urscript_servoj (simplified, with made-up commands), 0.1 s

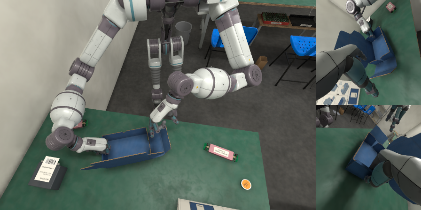R joints 35 46 -4 85 83 -89 -90, 638 -466 52, 20 0 -98, 3 100 1, 0, tips 23 48 152, 24 73 153, 9 56 79. L joints 68 20 -63 116 36 -81 -1, 601 -131 184, 33 16 -93, -34 94 4, 82, tips 21 12 153, 21 -127 153, 9 -55 93. Torso joints 516. Base. Camera 897 -195 930, -50 6 -86, 15 99 -2
right: servoj([0.6022, 0.7944, -0.0651, 1.4913, 1.4418, -1.5568, -1.5625])
right: rq_move(255)
right: set_thumb([0.023, 0.048, 0.152])
right: set_index([0.024, 0.073, 0.153])
right: set_middle([0.009, 0.056, 0.079])
left: servoj([1.1818, 0.3568, -1.0996, 2.0299, 0.6222, -1.4095, -0.0154])
left: rq_move(79)
left: set_thumb([0.021, 0.012, 0.153])
left: set_index([0.021, -0.127, 0.153])
left: set_middle([0.009, -0.055, 0.093])
set_torso([0.516])
set_base([0.000, 0.000, 0.0000])

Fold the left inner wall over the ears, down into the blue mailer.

right: servoj([0.6027, 0.7929, -0.0681, 1.4841, 1.4389, -1.5559, -1.5680])
right: set_thumb([0.024, 0.056, 0.150])
right: set_index([0.025, 0.065, 0.150])
right: set_middle([0.009, 0.055, 0.079])
left: servoj([1.2038, 0.4089, -1.0879, 2.0650, 0.6807, -1.4932, -0.0282])
left: rq_move(88)
left: set_thumb([0.021, 0.009, 0.153])
left: set_index([0.021, -0.123, 0.154])
left: set_middle([0.009, -0.055, 0.094])
